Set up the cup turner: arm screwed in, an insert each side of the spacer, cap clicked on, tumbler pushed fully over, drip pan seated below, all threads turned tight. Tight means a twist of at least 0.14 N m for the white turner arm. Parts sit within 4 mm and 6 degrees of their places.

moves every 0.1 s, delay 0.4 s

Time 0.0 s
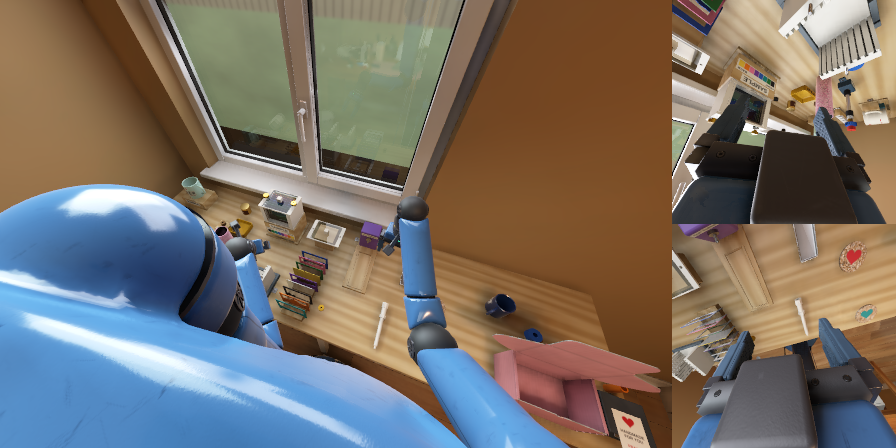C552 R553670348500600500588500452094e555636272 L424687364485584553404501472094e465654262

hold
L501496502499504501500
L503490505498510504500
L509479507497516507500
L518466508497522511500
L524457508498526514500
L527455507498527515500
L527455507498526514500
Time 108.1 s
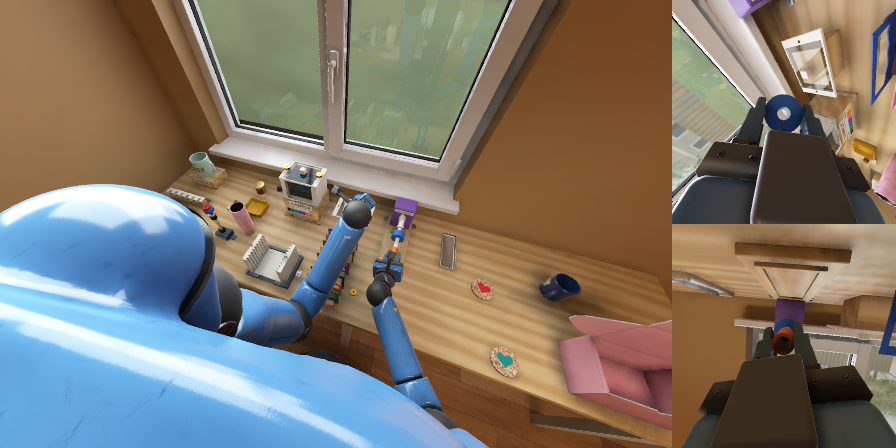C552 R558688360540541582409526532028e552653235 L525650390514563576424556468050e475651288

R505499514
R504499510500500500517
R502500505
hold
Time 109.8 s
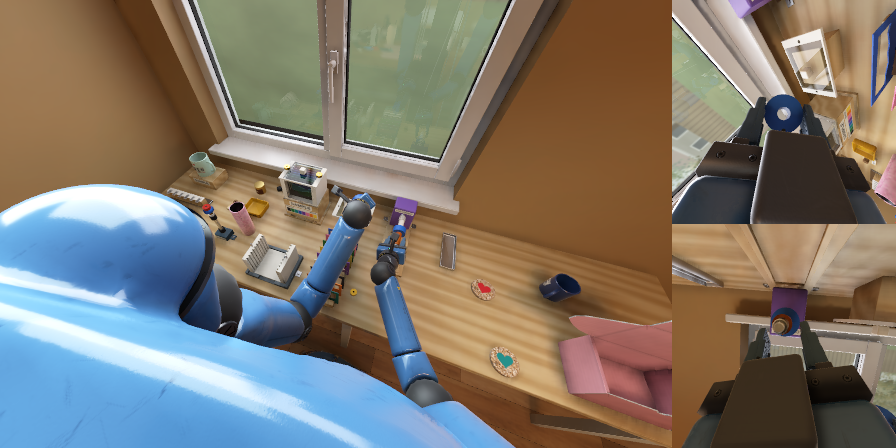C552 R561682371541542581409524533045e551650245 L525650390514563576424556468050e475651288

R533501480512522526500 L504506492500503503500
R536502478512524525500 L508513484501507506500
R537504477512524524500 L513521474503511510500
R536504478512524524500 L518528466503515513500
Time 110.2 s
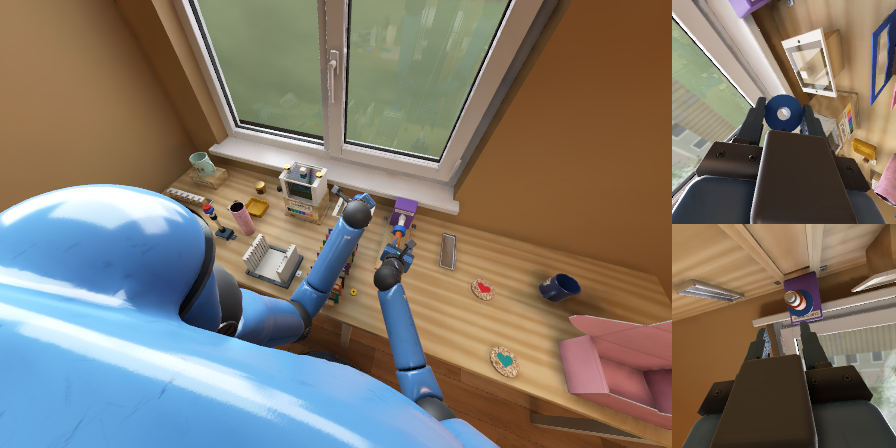C552 R566676362545545577417490554045e553652237 L525650390514563576424556468050e475651288

R536504478512525524500 L521532461503517514500
R535504479513525524500 L522534460504518514500
R534504480513525523500 L522534460504519514500
R533504479513525523500 L522534461503519514500
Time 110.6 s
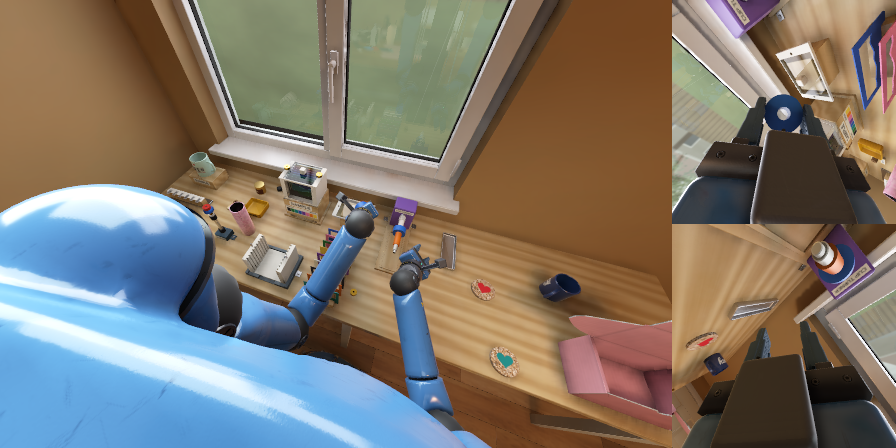C552 R582677352552550569452451573045e555653232 L528656383516563576416549477050e473653283

R533504479514526522500 L522534462504518514500
R533505479514526521500 L522532465504518513500
R533504479514526521500 L526527477503514513500
R533504479514526521500 L530522490502509513500
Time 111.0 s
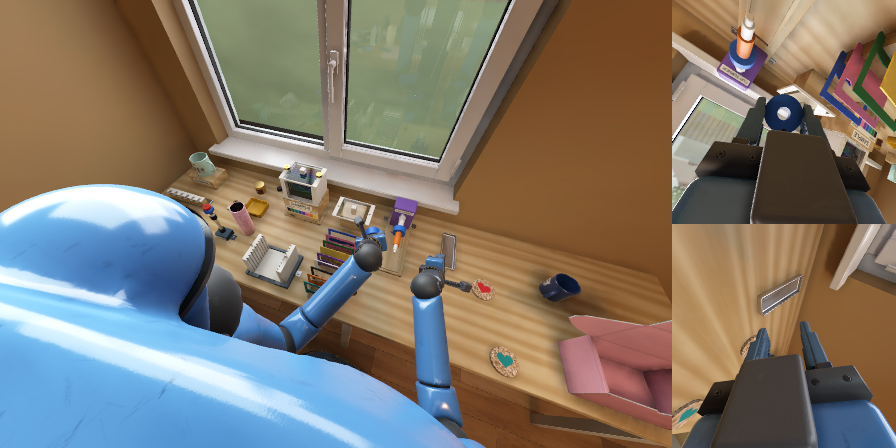C552 R596678344556557560496430571045e557653230 L537669368522563575405533500050e465654273

R533504479514527520500 L524513501500505509500
R533504479514527520500 L514505507500502504500
R532504479515527519500 L506501507
R531503479515528518500 L502500505
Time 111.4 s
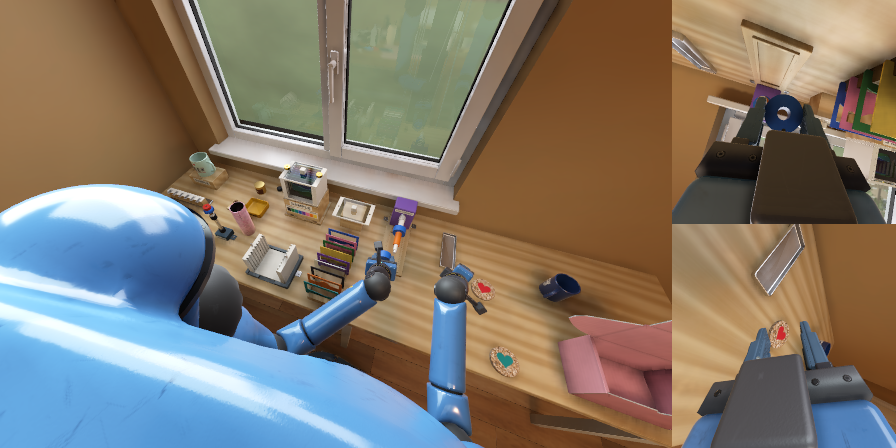C552 R612681334557566550551425542045e559654228 L549684352528564572405508529050e463654270

R531503478514528518500
R532503478514528518500 L500499501
R532504479514528517500
R530504480514527515500
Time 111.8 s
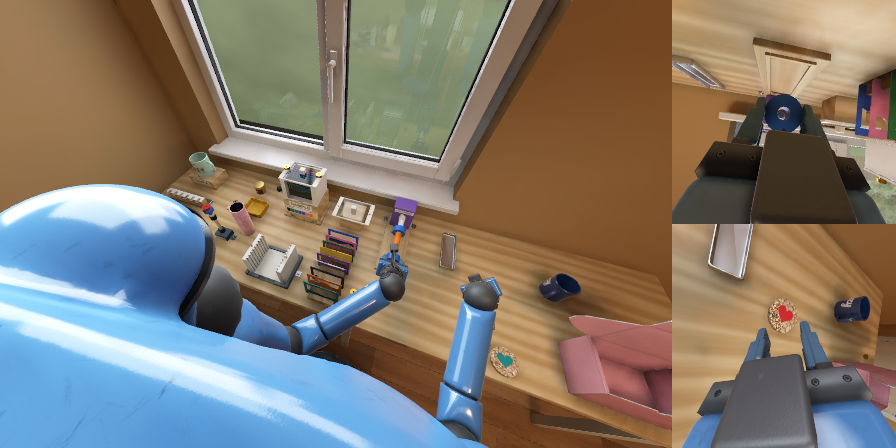C552 R627683324554573542581441498045e561653228 L556688353525566571406500534050e470654274

R523502484511521512500
R515501489507514508500
R507500495503508504500
R501500499
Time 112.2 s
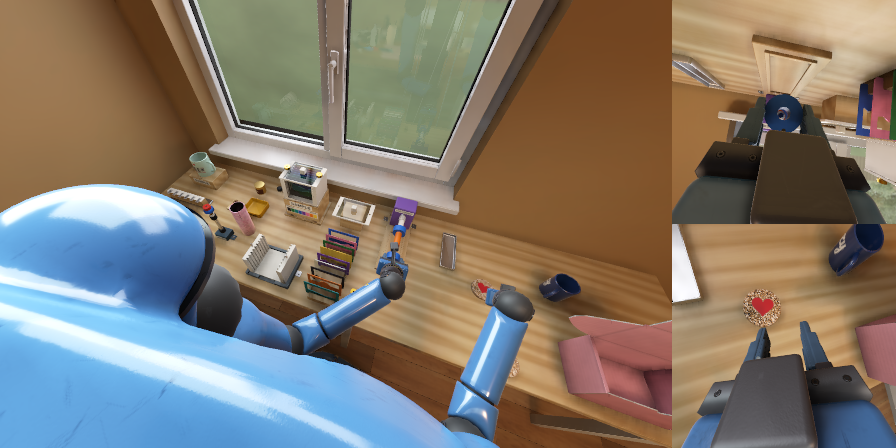C552 R641684315550579537582471452045e565653230 L556688354525566571406500534050e471654274

hold
hold
L502500505
L504500510
